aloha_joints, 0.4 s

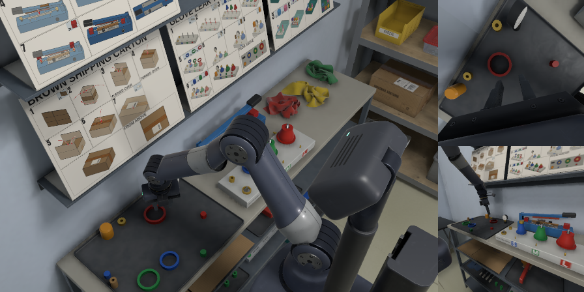R joints -15 41 84 -12 48 59, 551 100 948, 15 -12 -98, -59 -81 1, 36. Torso joints 541. Base. Camera -157 665 2114, 45 -54 -71, -77 -64 0
[-0.270, 0.723, 1.473, -0.209, 0.840, 1.031, 0.33, 0.541, 0.000, 0.000, 0.000]

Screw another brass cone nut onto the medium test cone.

[-0.355, 0.826, 1.373, -0.148, 0.739, 0.547, 0.33, 0.541, 0.000, 0.000, 0.000]
